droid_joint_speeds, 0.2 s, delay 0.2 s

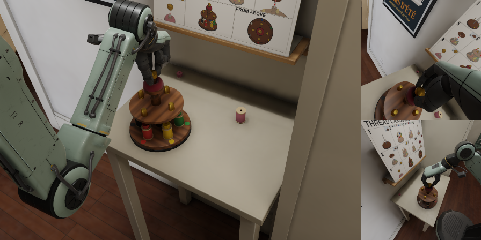R joints -20 -1 127 10 -90 -13, 476 202 211, 0 0 -100, 80 60 0, 21, tips 18 36 149, 31 76 150, 8 76 150, -13 50 70. Torso joints 787. Camera 41 -454 800, 44 56 -70, 74 -67 -8

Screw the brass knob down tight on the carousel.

[-0.50, 0.08, -0.07, -1.03, -0.29, 1.46, 0.94, 0.000, 0.000, 0.000, 0.000, 0.000, 0.000, 0.000, 0.000, 0.000, 0.000, 0.000, 0.000, 0.000]
